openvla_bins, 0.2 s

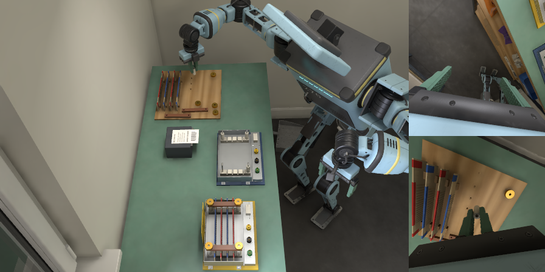R -52 -323 2049, 7 65 76, 86 -43 28, 14. L 452 160 1461, 7 64 76, -65 -55 53, 110. Base. Camera 1445, -7 -65 -76

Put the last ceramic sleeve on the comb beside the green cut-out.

136 153 100 127 122 121 0 128 128 128 128 128 128 255 128 128 128
